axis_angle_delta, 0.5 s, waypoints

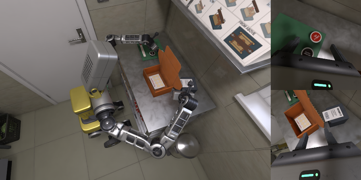R 531 -184 208, 32 63 -71, 89 -45 0, 56. L 651 305 91, 65 4 -76, 7 -100 0, 106. Base. Camera 129 -431 933, 18 43 -88, 93 -38 0

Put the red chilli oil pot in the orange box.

right position: 0.0 0.0 0.0
left position: 4.7 0.5 -5.7; rotation: -0.34 0.59 0.73 0.1; gripper: 7.6
base: 0.0 0.0 0.0
